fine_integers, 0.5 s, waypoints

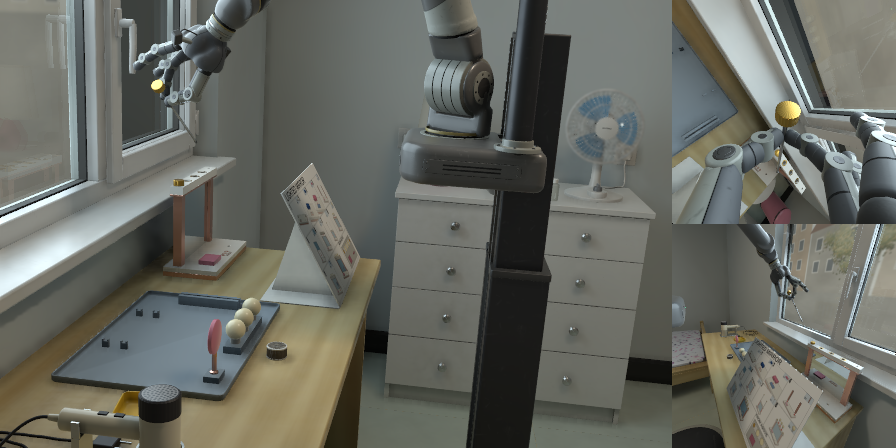R 680 36 477, 62 -10 -78, 65 -50 58, 0, tips 0 -13 175, 30 95 176, 0 10 177, -30 95 176. Base. Camera 85 1724 653, 12 -96 -25, -99 -14 5
67955,3596,47716,23006,12776,7240,0,0,-1267,17513,3035,9472,17586,0,989,17725,-3034,9467,17597,0,0,0

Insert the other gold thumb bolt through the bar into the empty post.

70855,-15102,48231,25256,8303,12119,42,0,20,16963,3034,9443,17599,0,-881,16767,-3034,9433,17612,5,1,3
